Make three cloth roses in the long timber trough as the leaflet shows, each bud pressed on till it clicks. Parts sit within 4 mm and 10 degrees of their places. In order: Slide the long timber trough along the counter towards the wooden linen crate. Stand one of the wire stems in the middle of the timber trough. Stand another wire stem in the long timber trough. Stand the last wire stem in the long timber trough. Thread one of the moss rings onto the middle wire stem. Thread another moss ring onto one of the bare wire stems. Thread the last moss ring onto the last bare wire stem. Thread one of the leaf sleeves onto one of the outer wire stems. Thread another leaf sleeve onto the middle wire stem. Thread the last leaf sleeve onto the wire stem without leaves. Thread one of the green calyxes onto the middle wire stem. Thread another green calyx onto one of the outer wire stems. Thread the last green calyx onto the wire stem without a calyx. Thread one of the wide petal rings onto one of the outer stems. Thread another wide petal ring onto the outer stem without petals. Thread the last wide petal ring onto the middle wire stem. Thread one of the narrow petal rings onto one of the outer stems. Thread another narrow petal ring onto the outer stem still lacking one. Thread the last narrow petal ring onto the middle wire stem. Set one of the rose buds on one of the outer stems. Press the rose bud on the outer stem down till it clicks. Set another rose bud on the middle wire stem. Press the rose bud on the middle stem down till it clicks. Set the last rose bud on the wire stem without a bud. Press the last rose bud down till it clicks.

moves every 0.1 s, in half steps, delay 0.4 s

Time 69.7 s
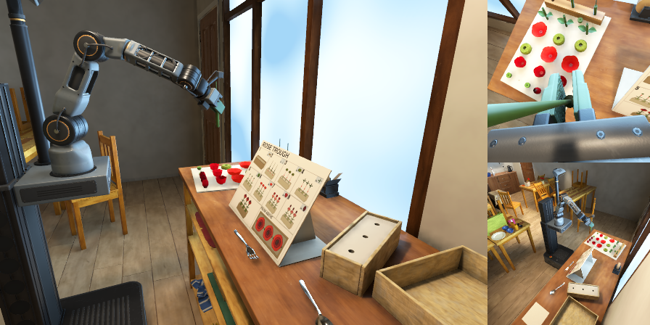C517 R474533547551564558575500434013e367475512

B500500492
B501500481
R499498497 B501500469
B500500459
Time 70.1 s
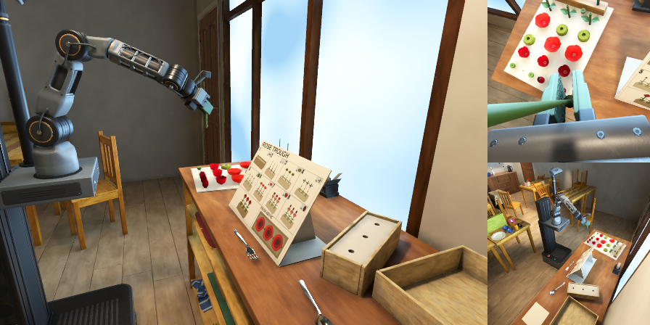C517 R467533544551564558575500434013e361475509

B500500451
R501500498 B500500443
B500500436
B500500429
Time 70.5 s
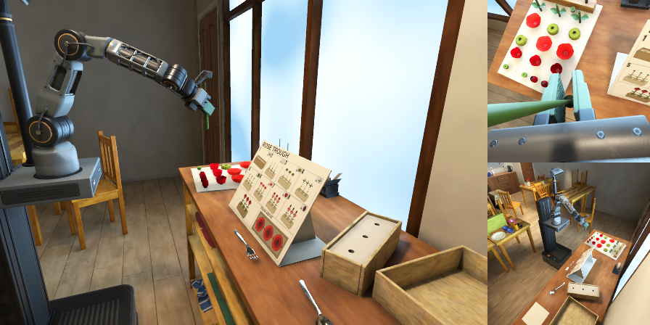C517 R470533534554564554571500429013e361475507

R499500497 B500500424
B500500419
B500500416
B500500415
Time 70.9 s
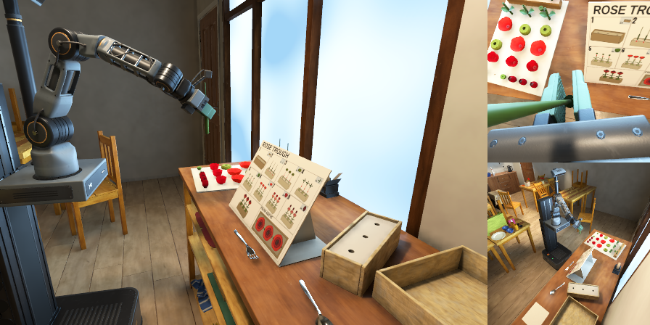C517 R473533502564564542556500417013e361475496

B500500416
B500500417
B500500418
B500500423
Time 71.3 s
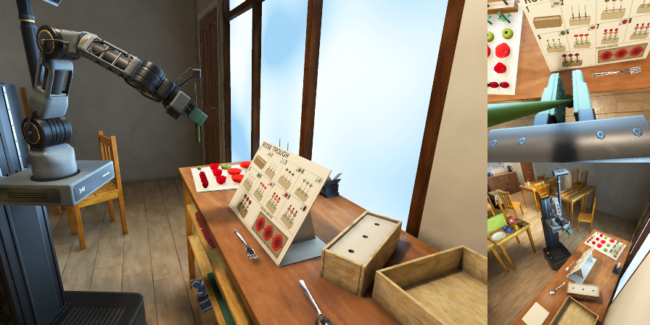C517 R469533463572564526534500406013e359475485

B499500428
B499500434
B500500441
B500500450
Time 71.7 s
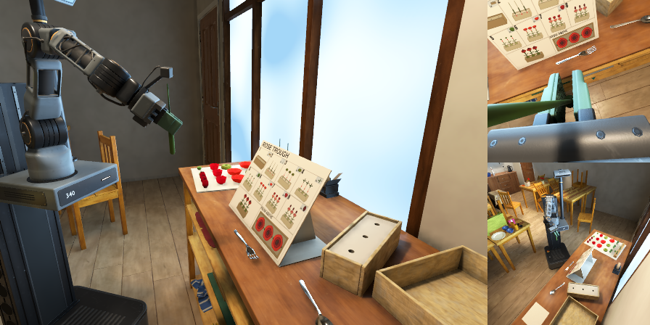C517 R458533432576564511514500401013e355475476

R503500501 B500500459
B500500468
R501498502 B500500479
B500500489
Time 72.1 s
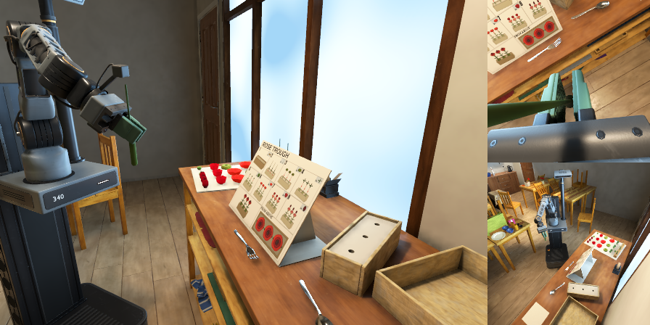C517 R441533404576564495494500400013e348475467

R502500504 B504500497
B513500500
B526500502
B538500502
